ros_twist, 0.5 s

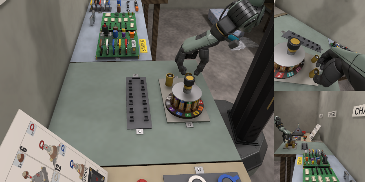R 327 264 77, -1 0 -100, 98 -17 -2, 29, tips 19 32 149, 31 80 150, 8 80 150, -13 49 77. Camera 454 967 572, 9 -74 -66, -99 -12 1

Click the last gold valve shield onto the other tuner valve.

twist: {linear: {x: 0.000, y: 0.000, z: 0.000}, angular: {x: 0.00, y: 0.00, z: 0.00}}
gripper: {position: 0.016}
thumb: {thumb_x: 0.000, thumb_y: 0.015, thumb_z: 0.000}
index: {index_x: 0.000, index_y: -0.011, index_z: 0.000}
middle: {middle_x: 0.000, middle_y: -0.011, middle_z: 0.000}
ring: {ring_x: 0.000, ring_y: 0.000, ring_z: 0.003}
